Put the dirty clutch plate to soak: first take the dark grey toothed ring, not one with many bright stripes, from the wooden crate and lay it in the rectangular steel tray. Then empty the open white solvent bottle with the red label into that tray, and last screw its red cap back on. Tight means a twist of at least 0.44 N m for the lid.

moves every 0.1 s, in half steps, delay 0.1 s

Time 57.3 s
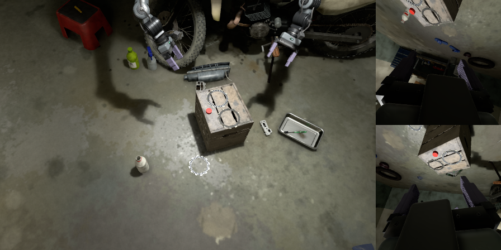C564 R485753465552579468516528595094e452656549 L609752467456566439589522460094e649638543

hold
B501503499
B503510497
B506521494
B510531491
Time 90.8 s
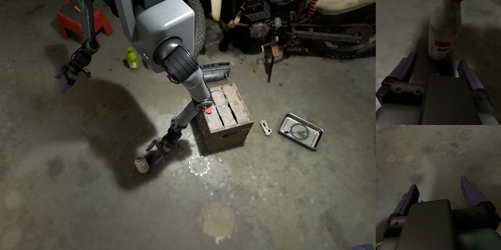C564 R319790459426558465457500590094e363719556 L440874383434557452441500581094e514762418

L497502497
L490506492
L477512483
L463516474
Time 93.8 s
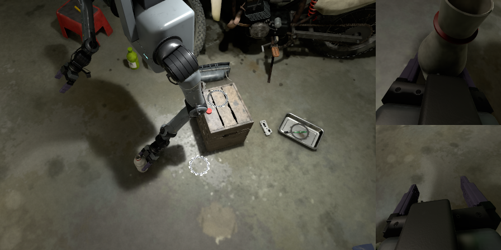C564 R319790459426558465456500590094e363719556 L423867369434557452442500581070e513763411

L494406477e569476489
L494402475e561476489
L493402473
L493404473
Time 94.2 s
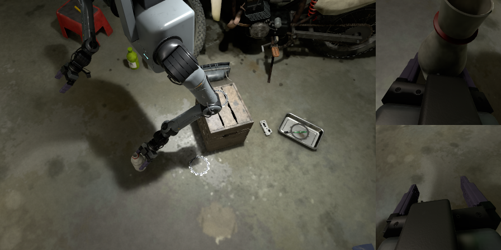C564 R319790459426558465456500590094e363719556 L422847364434558452442500581070e527758409

L496404474
L495402472
L495404472
L495404472
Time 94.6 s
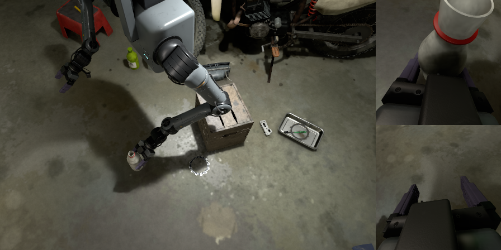C564 R319790459426558465456500590094e364719556 L422825359433557452442500581070e536753406

L494404475
L495404472
L496408474
L496416476
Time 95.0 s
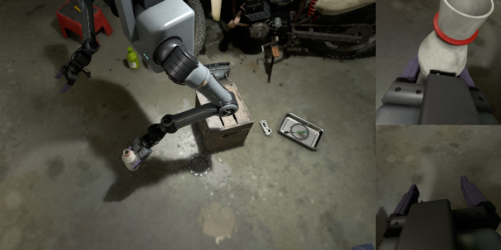C564 R319790459426558465456500590094e364719556 L421802352433557452442500581070e542749402

L497428480
L497448486
L498468490
L499484496
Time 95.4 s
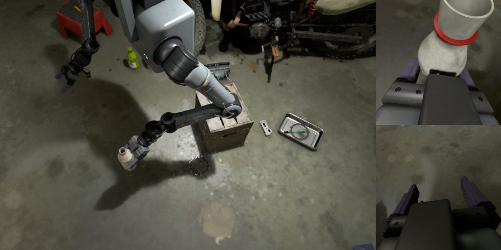C564 R319790459426558465456500590094e364719556 L421790349433557452442500581070e543747399

hold
hold
hold
B498501501
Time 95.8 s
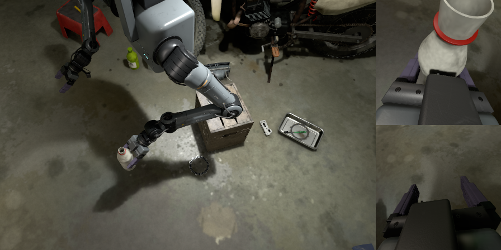C564 R319790459426558465457500590094e364719556 L421790349433557452442500581070e543747399

B492503503
B484506507
B476509511
B468511514
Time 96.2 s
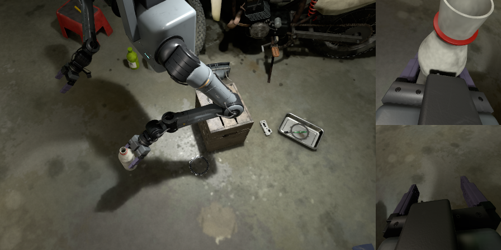C564 R323789458427557463455500589094e368719556 L425789349434557451440500580070e551747402

B461513517
B455516521
B449518523
B444519525
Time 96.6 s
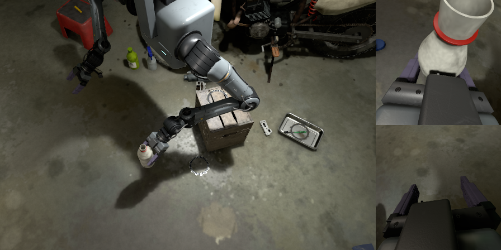C564 R342790456429558459450500587094e382719556 L451790353437557447436500577070e574747414

L504500501 B440520527
B438522528
B436522529
B435522529
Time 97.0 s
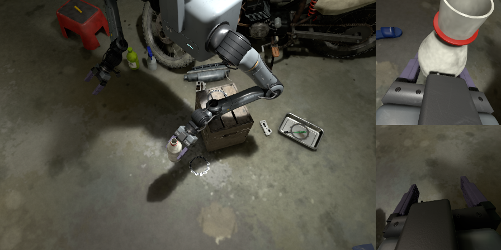C564 R370790455433558454443500582094e401719558 L487790361441557442430500571070e605747432

B435522529
B436522529
B439521528
B443520526
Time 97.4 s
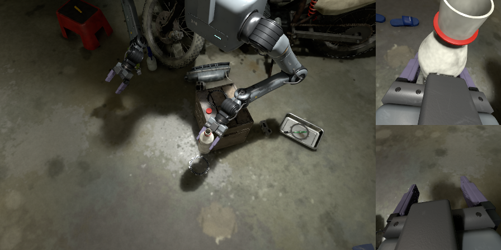C564 R400790456437558448436500577094e421719561 L525790373447557437424500565070e635747454

B447518524
B452517521
B458515519
B464512516
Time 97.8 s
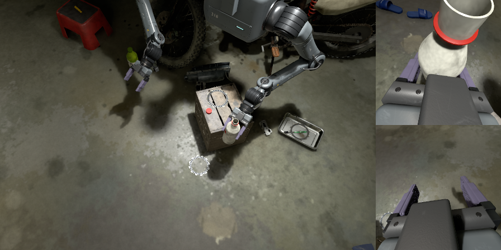C564 R426790459441558443430500572094e436719565 L557790387452557433419500559070e657747473

B472510513
B480508509
B488504505
B495502503
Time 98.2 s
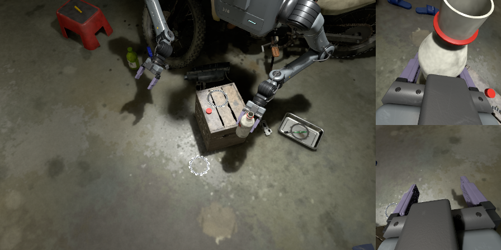C564 R436790461443558442428500570094e443719567 L568790393454557432417500556070e666747481

B495508505
B489519510
B482531516
B475542522
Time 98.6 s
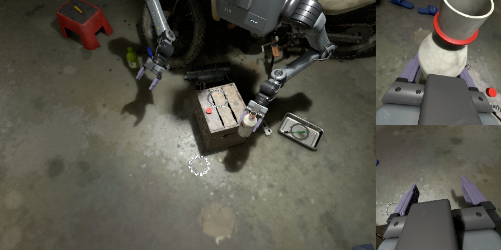C564 R442789456444557440426499567094e450719563 L577790392456557431415499553070e675748484

B471548525
B469551527
B470549526
B473544524
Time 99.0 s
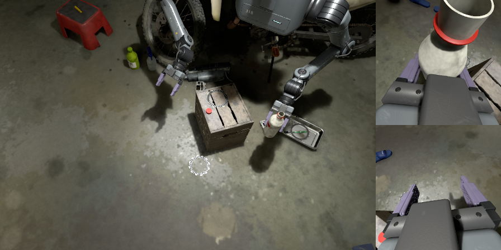C564 R473790447449558436422500562094e471719553 L612790392461557428412500548070e703747491

B478536520
L492500502500500500500 B484526514
B492514507
hold
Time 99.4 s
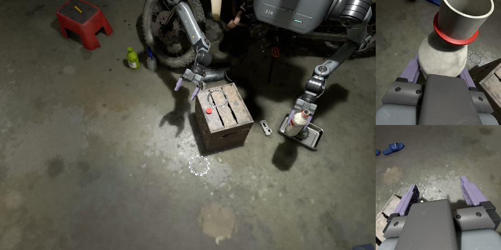C564 R494790441453558433418500558094e484719547 L636790394465557426410500543070e718747497

hold
hold
hold
hold
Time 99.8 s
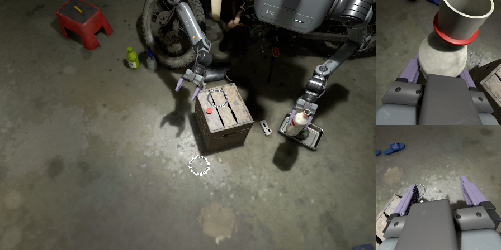C564 R490789441452557433418499558094e483719548 L632790393465557426410500543070e717748497

hold
hold
hold
hold
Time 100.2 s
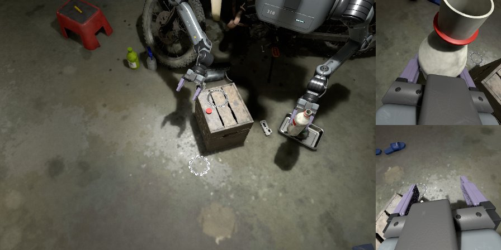C564 R493790441453558433418500558094e484719547 L634790394465557426410500543070e717747497

hold
L508510506500500502500
L514522515503500503500
L521540526504500507500
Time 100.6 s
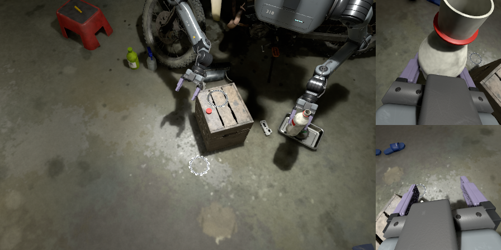C564 R492790441453558433418500558094e484719548 L635792395464557426410498543070e718746498

L525554535505502511500
L532570546507502513500
L537580551510502514500
L538584555510502516500
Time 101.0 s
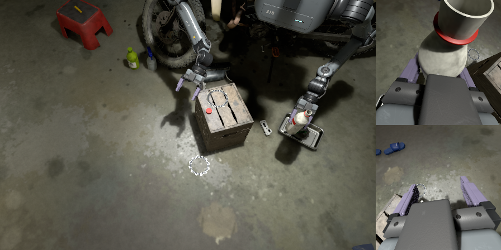C564 R492790441453558433418500558094e484719548 L640805403459557429411489543070e723740502

L538582555508502517500
L538582553508502515500
L538584553510500514500
L538584553510500516500
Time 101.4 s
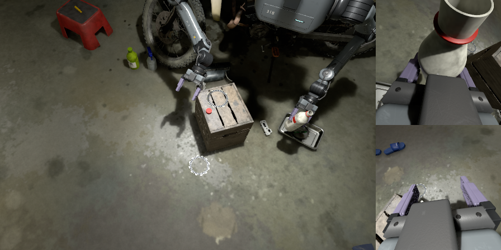C564 R492790441453558433418500558094e484719548 L649823415451556433413476543070e725738505

L538582553510502516500
L536580553510500516500
L531578550511498518500
L522572546513494521500
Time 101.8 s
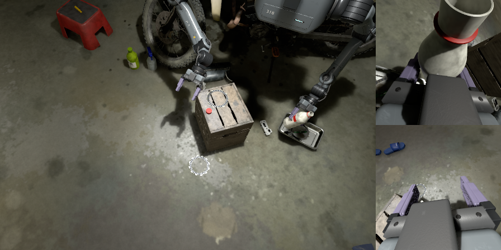C564 R492790441453558433418500558094e484719547 L657844428443553438418459540070e721741504

L512566540516488523500
L503560536521484526500
L495554532524480529500
L493550529524478531500
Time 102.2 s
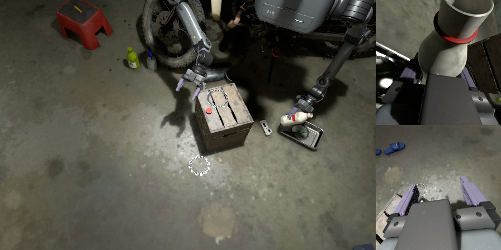C564 R492790441453558433418500558094e484719548 L658856436440550438424441527070e712748504

L492546525522478530500
L490538519521480528500
L490530511521484526500
L490520502520486524500
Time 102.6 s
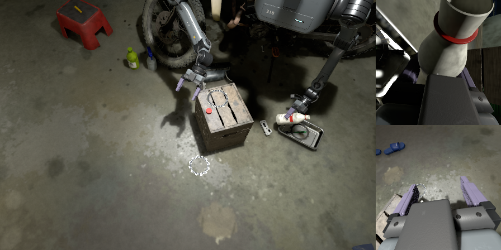C564 R492790441453558433418500558094e484719547 L656865441438547436437422504070e703755501

L489514498518486522500
L489512497517486520500
L489510497517486520500
L491510496515488519500
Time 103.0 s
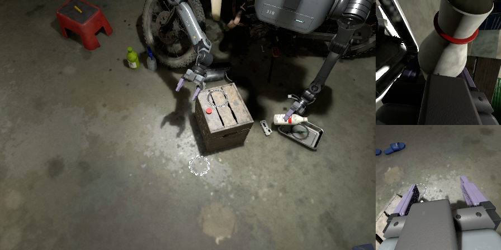C564 R492790441453558433418500558094e484719547 L654868440438545436452413487070e698758498

L493510496512490516500
L494508493512492514500
L496508493512492514500
L497508495512492514500
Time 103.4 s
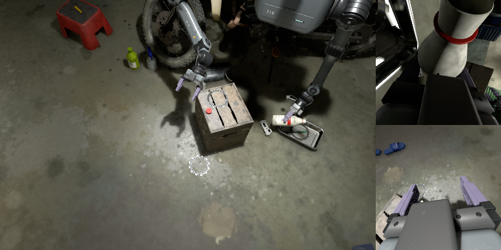C564 R492790441453558433418500558094e484719548 L652871439437543435464410475070e694760495

L497508497511492512500
L497506497511492512500
L497506495509492512500
L498504492509494512500
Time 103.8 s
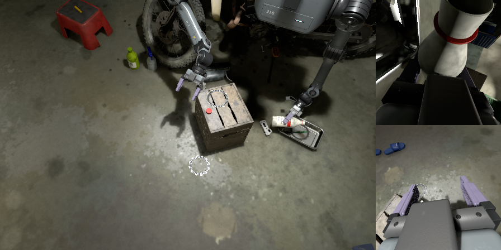C564 R492790441453558433418500558094e484719548 L651873438437542435476410465070e692761491

L499502494509494512500
L501500494509494510500
L501500494509494510500
L501498496509494512500
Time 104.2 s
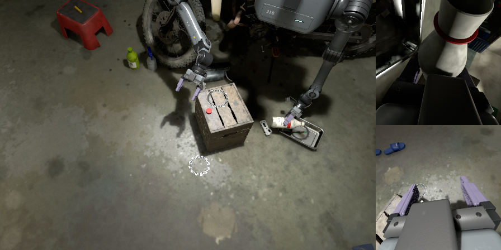C564 R492790441453558433418500558094e484719547 L651873437436541435484410459070e691762489

L501498494507494513500
L501498494507494511500
L500498492509494510500
L501498494509494510500
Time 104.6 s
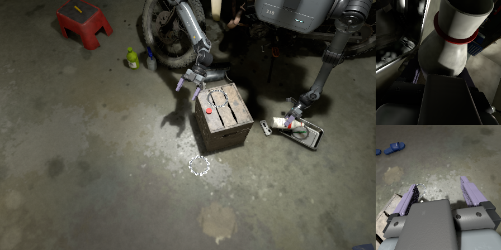C564 R492790441453558433418500558094e484719547 L651873435436539434496412452070e690763486

L501496496507494513500
L503494495507494513500
L502492493507494511500
L502492493507496511500
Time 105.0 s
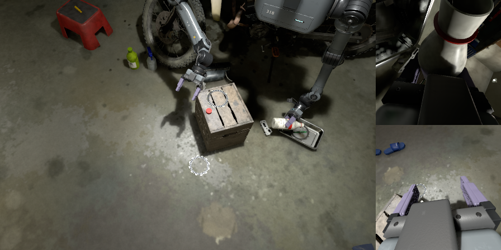C564 R492790441453558433418500558094e484719548 L651872434435538434505415447070e689763485

L502492493509496512500
L504492493509494512500
L504492493507494513500
L503492495507494513500
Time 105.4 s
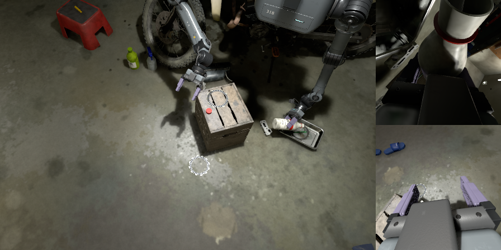C564 R492790441453558433418500558094e484719547 L652870433435536433514419443070e690763484

L502490493507494513500
L504488493507496513500
L506488492507496513500
L508486492508494515500
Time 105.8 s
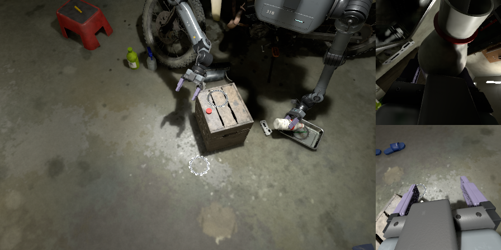C564 R492790441453558433418500558094e484719548 L653868431434533433526425439070e691763483

L508486492508494517500
L507486494506496517500
L506486492506496515500e508498500
L508486492508494515500e509498504
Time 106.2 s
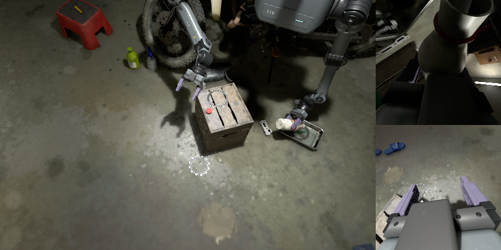C564 R492790441453558433418500558094e484719548 L655865430433529432536432436070e692763482

L511484493508494517500
L511484493509494518500
L510486491509496518500
L512486491509496518500
